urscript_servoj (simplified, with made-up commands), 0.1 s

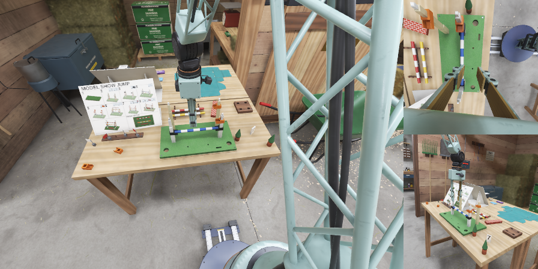R joints -25 27 115 -2 37 -67, 628 276 224, 1 -2 -100, -100 -6 -1, 41. Torso joints 146. Base. Camera 58 213 754, 66 2 -75, 4 -100 0
servoj([-0.4421, 0.4790, 2.0149, -0.0310, 0.6484, -1.1680])
rq_move(195)
set_torso([0.146])
set_base([0.000, 0.000, 0.0000])

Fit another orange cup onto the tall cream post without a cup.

servoj([-0.5283, 0.4894, 2.0249, 0.0013, 0.6295, -1.0552])
rq_move(191)
